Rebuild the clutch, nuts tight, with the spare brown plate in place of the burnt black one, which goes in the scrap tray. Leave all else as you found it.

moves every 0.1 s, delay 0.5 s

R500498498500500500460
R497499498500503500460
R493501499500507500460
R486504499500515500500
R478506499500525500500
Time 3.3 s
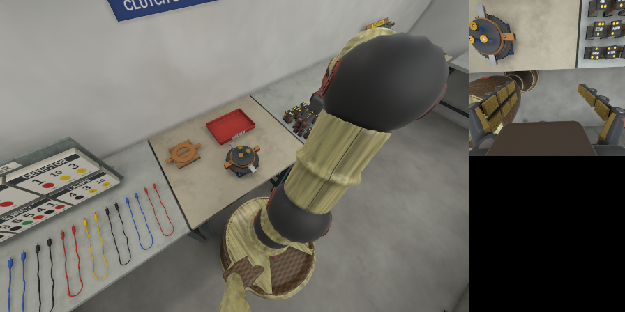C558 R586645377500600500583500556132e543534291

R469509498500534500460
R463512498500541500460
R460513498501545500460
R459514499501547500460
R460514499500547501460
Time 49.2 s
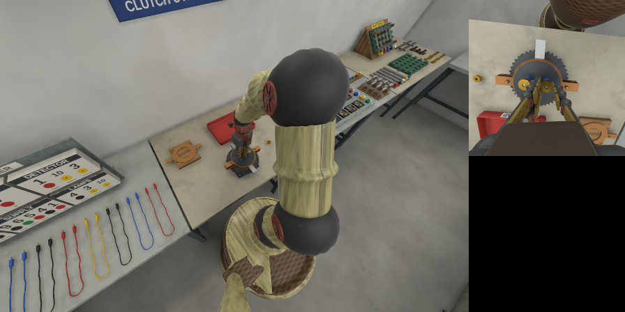C558 R509686366501600500438500422025e526540298

R501498501500443500500
R501498501500444500500
R500498501500444500500
R500498501500443501500
R500498501500443501500
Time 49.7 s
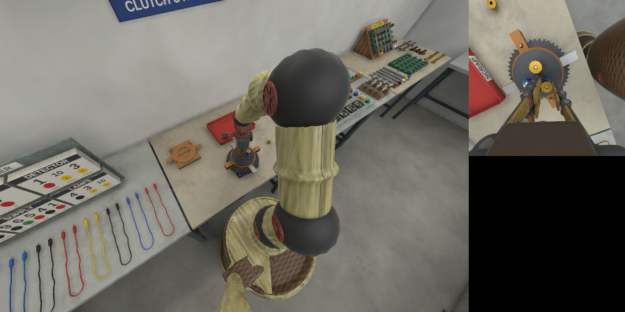C558 R509686366500600500536500407025e526540297

R500498501500443501500
R500498501501443501500
R500498501500443501500
R500498500500443501500
R500498500500443501500
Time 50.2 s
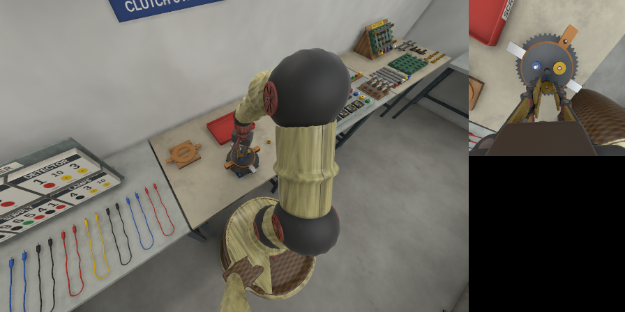C558 R509686366500600500596500473025e526540298

R500498500500443501500
R500498500500443501500
R500498500500443501500
R500498500500444501500
R500498500499444501500
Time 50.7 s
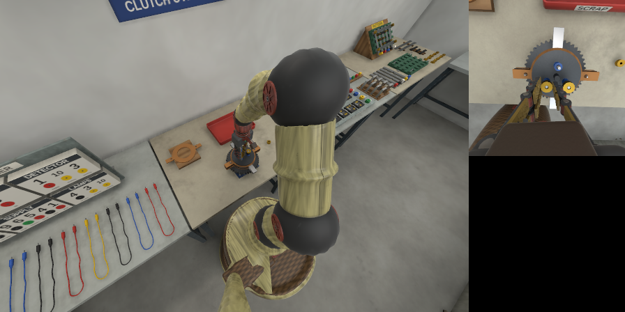C558 R510686367500600500572500570025e526540298

R500498500499444501500
R500498499500444500500
R500498499500443500500
R500498499500447500500
R500498499500467500500
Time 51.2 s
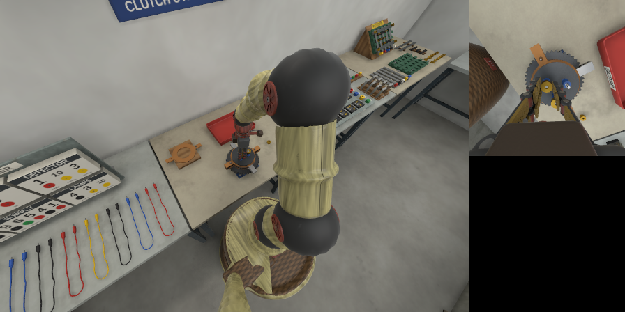C558 R509686367500600500466500594025e526540298

R501498499500488500500
hold
hold
hold
hold
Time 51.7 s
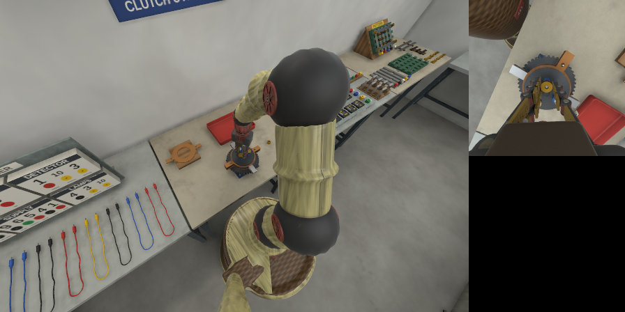C558 R509686366501600500403501524025e526540297

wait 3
R501497499500501500510
R501497499500503500505
R501497499500509500500
R501497499500517500500
R501498499500532500500
R501499499500546500500
R500499499500553500500
